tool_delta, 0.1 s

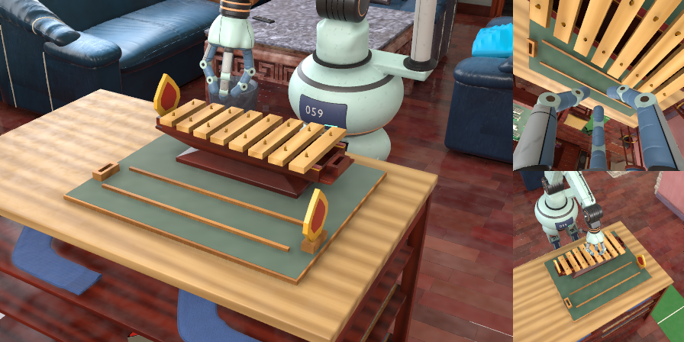R -61 479 1189, -13 98 -14, 85 4 -53, 30, tips 0 -23 147, 20 11 146, -19 11 147. Base. Camera 711, 0 49 87, 100 -1 0

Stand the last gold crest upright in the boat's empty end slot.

R482551501498499499499t500500500i500500500m500500500 B500500500
